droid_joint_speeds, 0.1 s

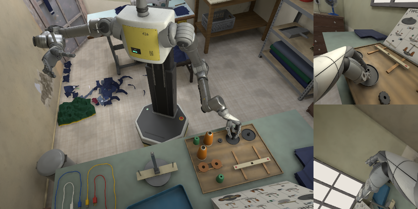R joints 26 79 -3 126 -104 22 -66, 532 -183 607, 23 97 8, 97 -22 -5, 104, tips 9 -10 133, 25 112 135, 7 113 135, -11 113 131. L joints -28 12 19 108 -24 -49 117, 309 639 30, 66 18 -73, 26 -97 0, 2, tips 16 -37 134, 17 -63 135, 7 -47 77, -11 -44 69. Torso joints 824. Base. Camera 965 495 1104, -54 -29 -79, -37 92 -9

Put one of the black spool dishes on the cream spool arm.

[0.00, 0.00, 0.00, 0.00, 0.00, 0.00, 0.00, 0.00, 0.000, 0.000, 0.000, 0.000, 0.000, 0.000, 0.000, 0.000, 0.000, 0.000, 0.000, 0.000, -0.04, 0.09, 0.01, 0.29, 0.17, -0.27, -0.12, 1.00, 0.000, 0.000, 0.000, 0.003, 0.011, -0.005, 0.000, 0.000, 0.000, 0.000, -0.001, -0.023, 0.000, 0.000, 0.000, 0.00]
